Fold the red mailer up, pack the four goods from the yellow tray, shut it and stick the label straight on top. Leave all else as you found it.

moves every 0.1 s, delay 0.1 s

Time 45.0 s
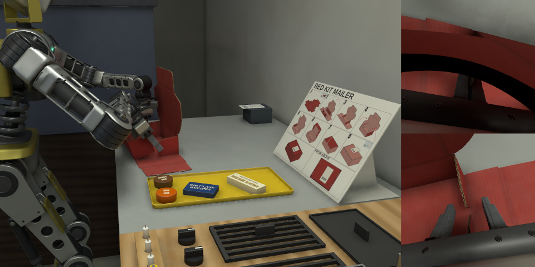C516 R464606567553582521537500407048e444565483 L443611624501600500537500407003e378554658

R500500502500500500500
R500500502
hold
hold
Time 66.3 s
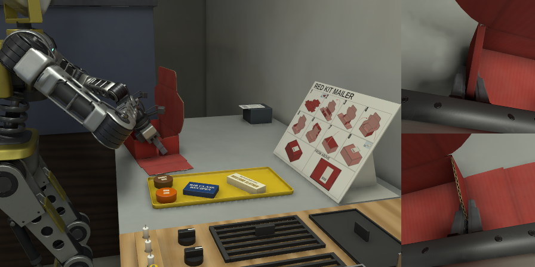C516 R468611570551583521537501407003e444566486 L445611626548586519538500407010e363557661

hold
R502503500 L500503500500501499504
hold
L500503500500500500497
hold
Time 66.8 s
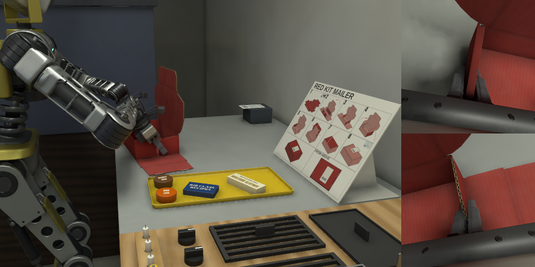C516 R468611570551583521537501407003e444566486 L445611626548586519537500407014e363557661

hold
R502504500 L499501500500500499497
R503505500 L498499500501500499494
R503506500
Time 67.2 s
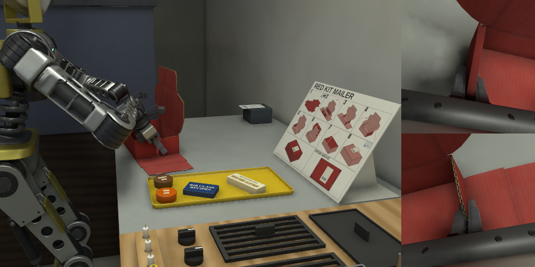C516 R468611570551583521537501407003e444566486 L445611626547586519538500408009e363557661

R503507499
hold
L500499499500502499509
hold
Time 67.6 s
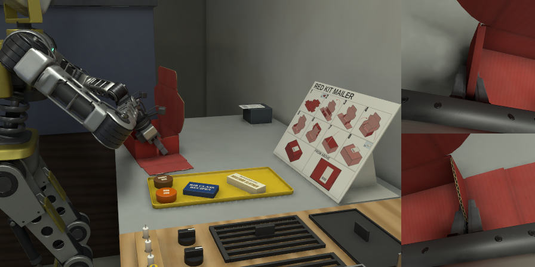C516 R469612571551583521537501407003e444566487 L444611626547586520539500408009e363557661

L501501500500502498500
L502504501501501497500
L502508502502501496500
L502511502503501495509e496501499
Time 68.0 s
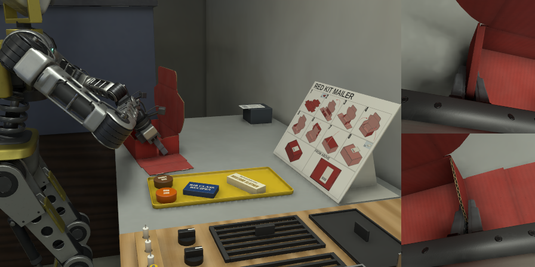C516 R469612571551583521537501407003e444566487 L444611626548585521538501408010e363557661

L501514502503501495500
L500517502502502496500
L500518501502502496500
hold
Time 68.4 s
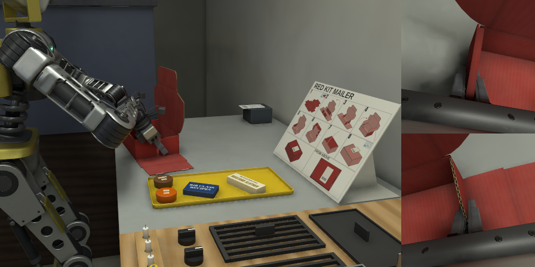C516 R469612570551583521537501407003e444565487 L445611627552583522538501408010e362557661

hold
L500519501502501496500
hold
hold
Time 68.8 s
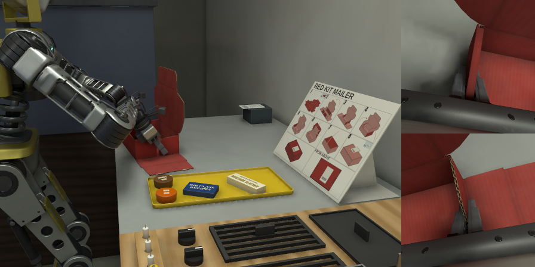C516 R469612570551583521537501407003e444565487 L445611627552583522538501408010e362557661

R501501501500500500500
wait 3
R501501501500500500500
hold
hold
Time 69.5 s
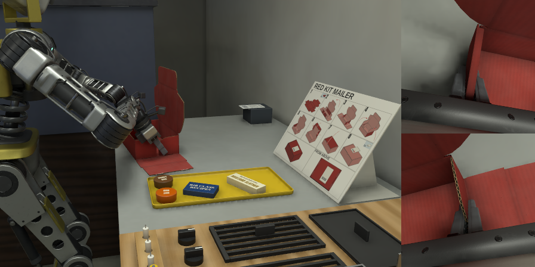C516 R469612571551584521538501407003e444565487 L445611626552583522538501407010e362557661

hold
R501501501500500500527 L499519502502501496490
hold
hold
hold
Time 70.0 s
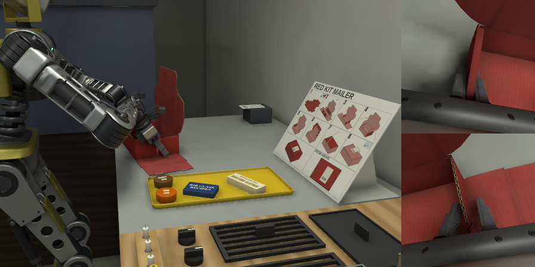C516 R469612571551584521538501407030e444565487 L445611627552583522538501408009e362557661

hold
R502496500500501499500 L499515502501500497500
R503487499500501498500 L499509502499499499500
R503472500 L499507502
R502457500 L500507502499499500500
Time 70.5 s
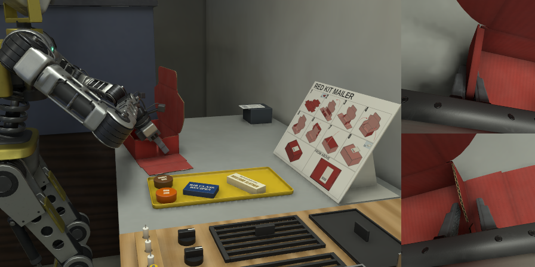C516 R469608570552583521537500407030e444565487 L445611627552583522538500408009e362557661

R503454497500499503500 L500507502500499500500
R506460490501498507487e512480490
R511479478503497515500
R515499465505495524478
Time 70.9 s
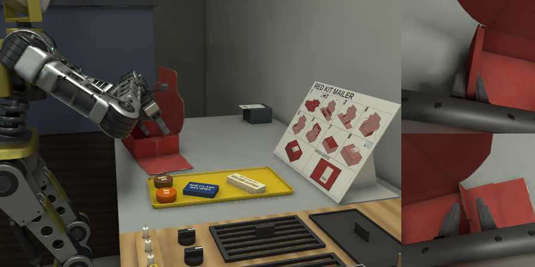C516 R471590567546586523539505408030e449558485 L445611627552583521539500408009e362557661

R517511457506494529500 L499506506499499499500
R519513455507493531470 L497506512498499498500
R517514458508493529500 L496506518497499498500
R514517462507494526500 L496506520497500498500
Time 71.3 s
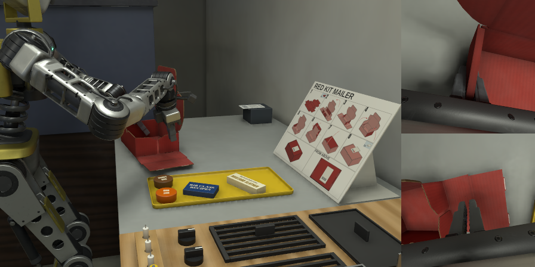C516 R479593548504594534540530413000e447553467 L444611629553583519540496408009e360555662

R510525472504496518500 L496506520497500498500
R506534483502498508500 L495506519497500498500
R502536493500500502500 L496506515
R499530501 L498506508500500499500
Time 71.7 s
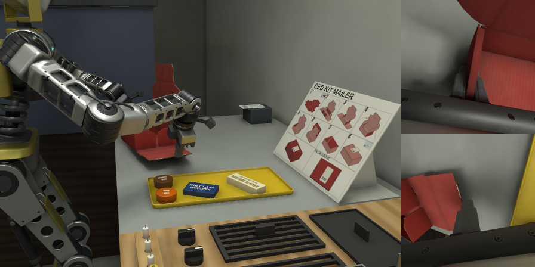C516 R483605538482590539536543417000e444554463 L443611636555582514539490409009e354550665

R497519508 L499506504
R494508515
R494494516
R494480515499500500500
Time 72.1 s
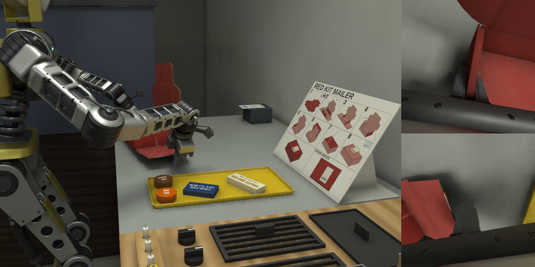C516 R481611542482590539535543417000e443558466 L442611636555582514539489409009e353549666

R495469514496500499500 L499506504502500500500
R494462517493499497522 L500506503504500501500
R492461521489499495500 L500506500504500501500
R490462525487500495531 L501506499503500501500
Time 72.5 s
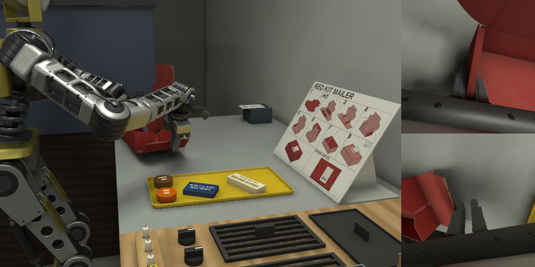C516 R479597547485594531537535414022e447554469 L442611637553583518540494408009e353549666

R489466528485500494500e521480537 L500506499503500500500
R488470531485500494520 L500506499503500500500
R487477534486500494500 L500506499503500500500
R485484537487500495513e511479551
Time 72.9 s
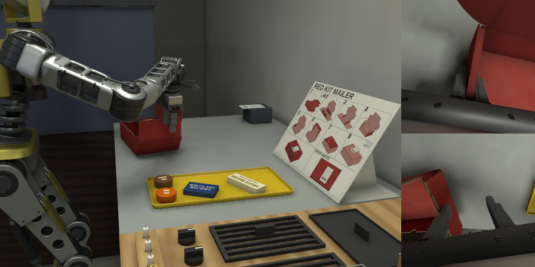C516 R474583560494599511539512409063e455546484 L442611637551583521540499408009e355551665

R485497538490500496500e506481545
R485510536496500498504e499494537
R486520533e494505529
R487525529 L500506500500501499500
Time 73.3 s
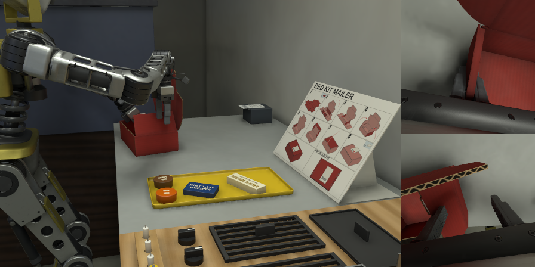C516 R467584575499600499540500408079e457540504 L442611637551583522540500408009e356551665

R490529523499499500500
R492532517499499500492
R495534509498500499500
R499532502497500498479
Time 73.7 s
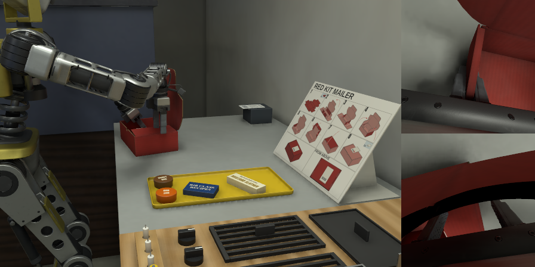C516 R463596584499600498540498408071e454545513 L442611637551583522540500408009e356551665

R502529496497500499500
R503526493499500500482
R504523491501500501500
R504519490504500502490
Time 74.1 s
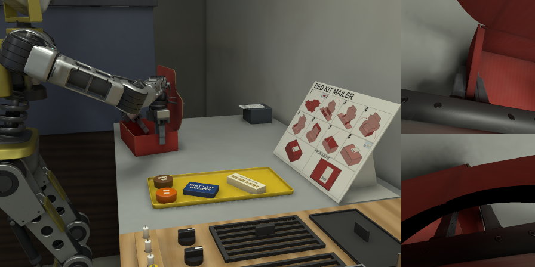C516 R463607582501600495540496408038e451549514 L442611637551583522540500408009e356551665

R504512491504500502461
L500506500
hold
hold
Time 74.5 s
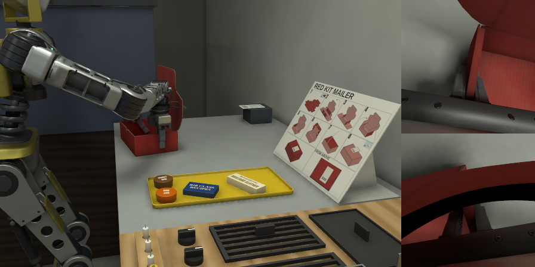C516 R464609581498600503541503409020e451552509 L442611637551583522540500408009e356551665

hold
R503508494496501499494
R503508495498501495500
R503508495501501488500
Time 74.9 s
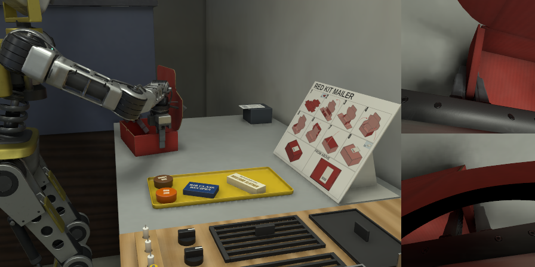C516 R464609581499600503540503409019e451552509 L442611637551583522540500408009e356551665

R504508495503501482500
R504507495505500479500e501504483
R505506496505500479500e501503485
R504505496505501482492
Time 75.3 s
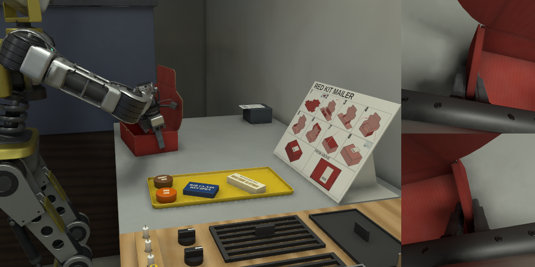C516 R464609581524596512541501409016e452553503 L442611637551583522540500408009e356551665

R504504496503501488500
R503504498501500494500
R502506499500501496500
R502509498501501494500
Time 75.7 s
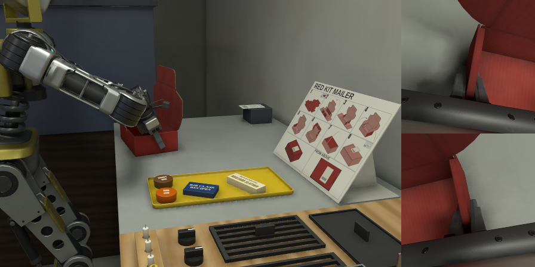C516 R465610580538591516541500409009e452554500 L442611637551583522540500408009e356551665

R501512497501500493500
R500515497501501492500
R500516496501501492500
R500516496502500493500
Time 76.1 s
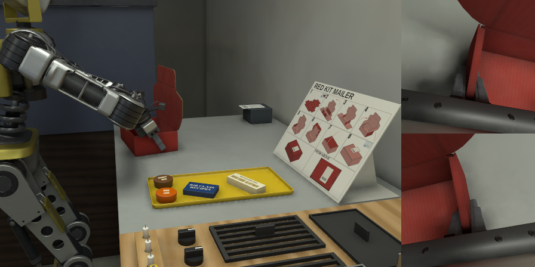C516 R466611580547586520540499408010e451556499 L442611637551583522540500408009e356551665

R500517495
hold
R498513496499501499500
R497505497500501502500
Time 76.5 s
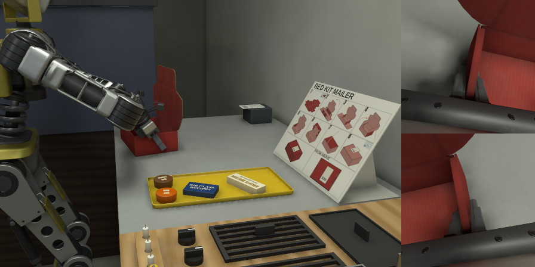C516 R466611580549584521541499409009e450557498 L442611637551583522540500408009e356551665

R498502498500500502500
hold
hold
R510501495501501498500 L511506497
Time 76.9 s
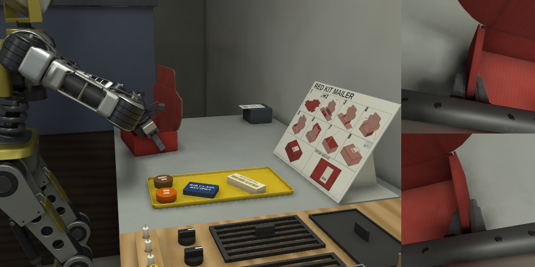C516 R465611580546586520540500408009e450557498 L442611637551583521539500408009e356551665

R521501491e504493490 L523506492
R532501487501501498500 L533506489500501499500
R536501485501502498500 L538505487
R537501484 L539505486500501499500
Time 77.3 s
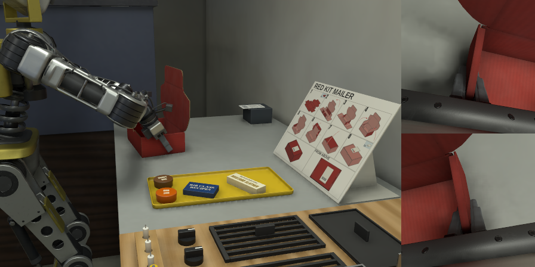C516 R474611576546586520539500408009e452554495 L452611633551583521538500407009e363555662

R537502484501502498500 L540505486500501499500e533510483
R537502485500502498500 L540505486501502499500e533507482
R537502485500502499500 L539504486e532506480
R538502484501502499500 L539504486500501498500e531505479
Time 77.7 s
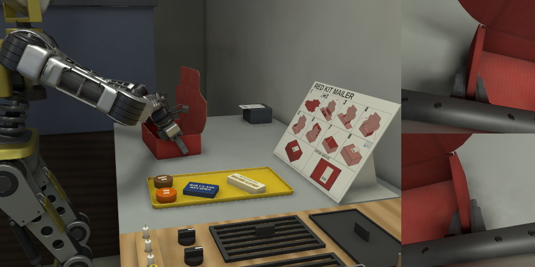C516 R489611570547586518536500407009e453552490 L469611627552583520535500406009e377559655

R537502483501503498500 L540504485500502498500
R537503484 L540503486
R537503484500502498500 L538503486501502499500
R531503486 L533503488
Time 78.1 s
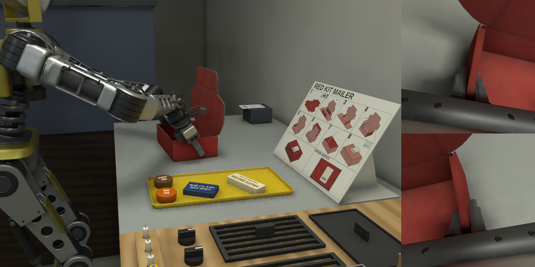C516 R504611563548586517534500406009e454549487 L485611621552583518533500406009e391559646

R524503489500502499519 L526502491500501498519
R514503494 L515502495
hold
R502503499
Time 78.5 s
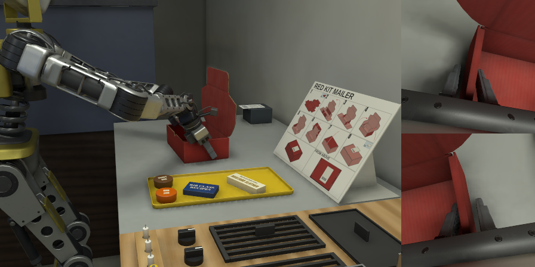C516 R512611560548586516532500405028e455548488 L494610618553583517532500405028e399559638

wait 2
R501502499 L500503501
R501492499e502493496 L500493500
R502479499 L500481500
R501462501 L501464500
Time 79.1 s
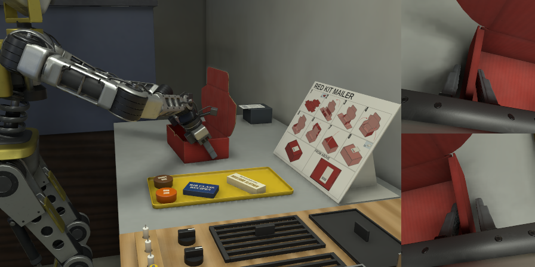C516 R512610560548586516532500405028e455547487 L494609618553583517532500405028e399558639

R498454499500499500506 L497456500500501501500
R487458487499496502500 L484457499500502503500e498483517
R475469473498493504510 L468465499499503506507
R464483463496491506500e492486455 L452482498498505509500
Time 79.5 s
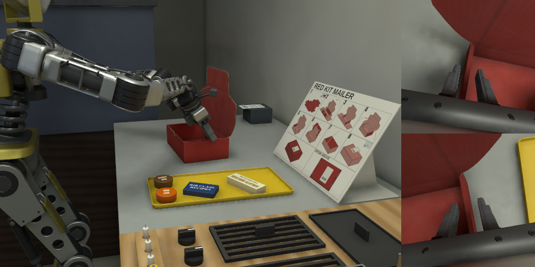C516 R510593558547586517534500406034e457540481 L491592618552584517530500405028e399552644

R458495458495489507509e487488452 L441497498498506512503
R455502455495488507500e482490452 L437505498498507513500
R455503454495488508510 L437505498497507513504
R455502454495488508500 L437505498497507513500
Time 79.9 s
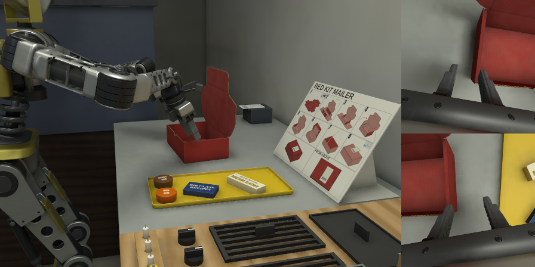C516 R494588540537591518548497413053e452535461 L468588617540591510522501402038e389551654

R454502454495488508509 L440505498498506512500
R454502454495488508500 L453504498498505510500
R455502454495488508509 L467503498498503507500
R456502454496488508500 L482503499499502504500
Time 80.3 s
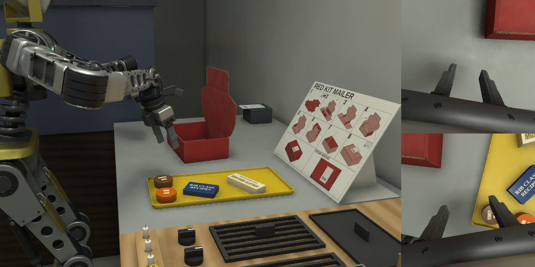C516 R474589520524596517563498423072e440530442 L444589616526596504513501401042e376550661

R458502456496488507505
R466501465496491506500 L499501500500500501500
R476501476497494505500
R488501488
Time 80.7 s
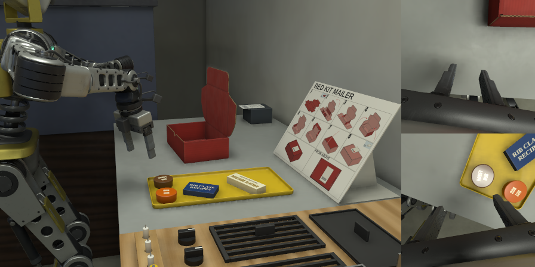C516 R457589502513598514575500434086e424523428 L439590616523597503511500401042e374549662

R496501496499498501500
hold
hold
hold
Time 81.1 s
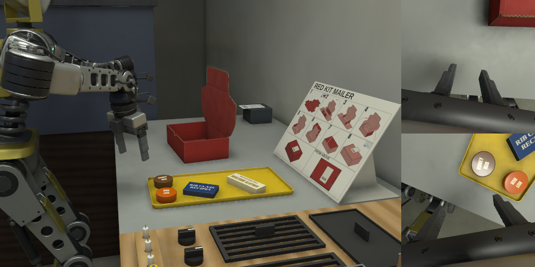C516 R454589499510599513578501437086e420521427 L439590616523597503511500401042e374549662

hold
R500500499 L500500499
L500499499
hold
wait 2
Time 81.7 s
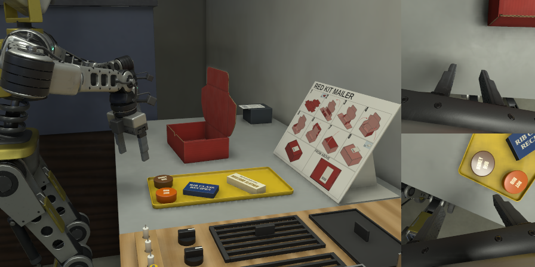C516 R454589499510599513578501437086e420521427 L439590616523597503511500401042e374549662

B504500500
B517500499
B533500498
L502502501 B543500498
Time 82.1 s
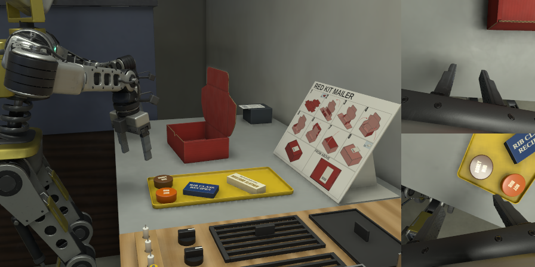C516 R458589500510599513577500437086e423521427 L443589617523597503511500401042e377549663

B543500498
B533500498
B516500499
hold
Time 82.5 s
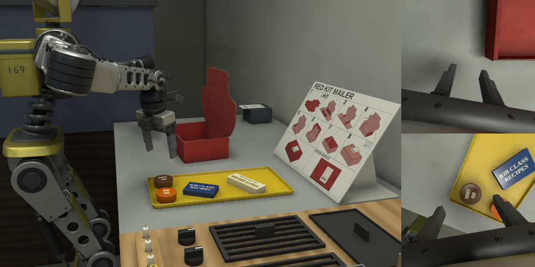C516 R474589505509599512577501436086e438521433 L460590622522597503511500401042e394549668

hold
hold
hold
hold
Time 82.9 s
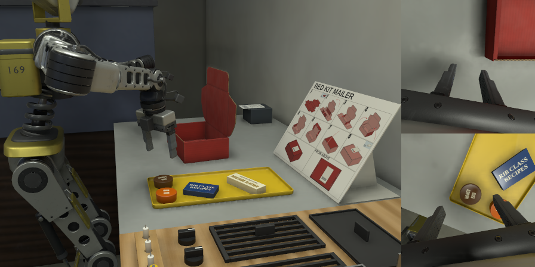C516 R473589504510599513577501436086e439521433 L459590621523597503511500401042e395549668

hold
R501511500500500500494
R502523500500500499486
R502531501501500499500
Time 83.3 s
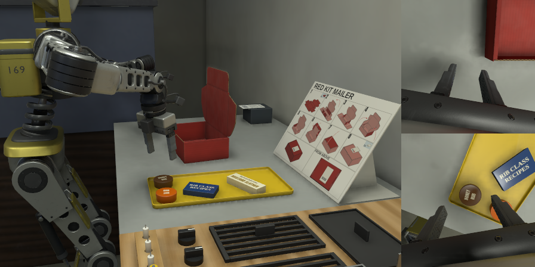C516 R474592504510599513577500436072e439521433 L459590622523597503511500401042e395549668

R503534501501500499500
R502534500
R501531500
R500524500
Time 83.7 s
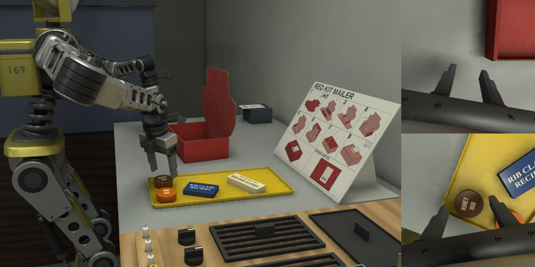C516 R475607504511599513577500436072e442526435 L459590622523597503511500401042e395549668

R500517500
R500508500
R500502500
hold
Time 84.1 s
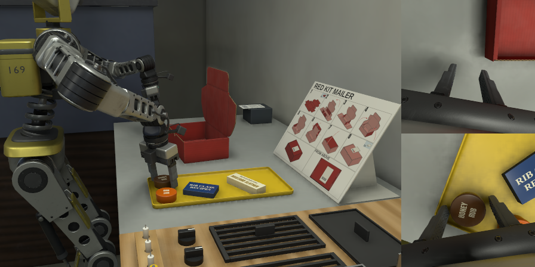C516 R475613505511598513577500436072e444529436 L459590622523597503511500401042e395549668

R500500500500500500480
hold
R500500500
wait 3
R500498500
R500490500
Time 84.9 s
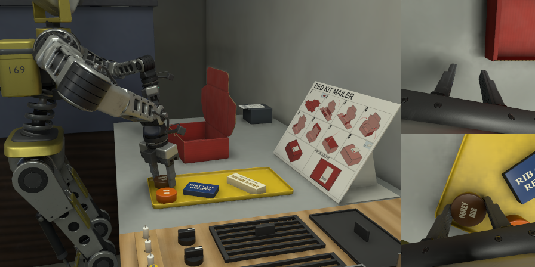C516 R475613505511598513577500436056e444529436 L459590622523597503511500401042e395549668

R500479500
R500469500
R500464500
R500468500
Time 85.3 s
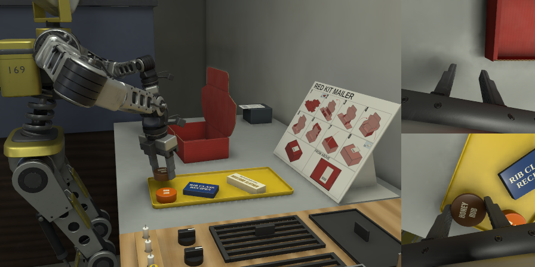C516 R475605505511598513577500436056e442526435 L459590622523597503511500401042e395549668

R500476500
R500487500
hold
hold
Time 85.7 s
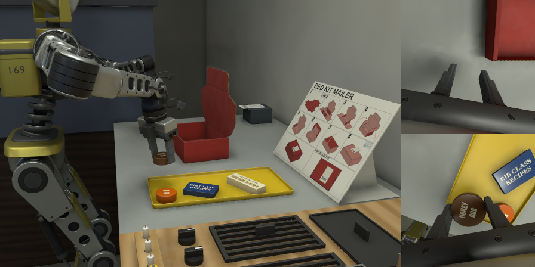C516 R475594505511598513577500436056e440523433 L459590622523597503511500401042e395549668

hold
R504491506500501500500
R508483515500503500500
R517486531500507500500
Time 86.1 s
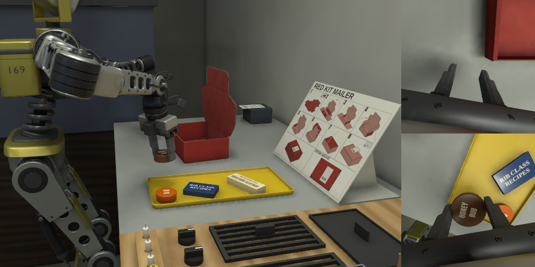C516 R476591506511598513576500435056e441523434 L459590621523597503511500401042e395549668

R525495545500510500500e547518534
R529500552500512500500
R530500553500512499500
R529500553500512499500
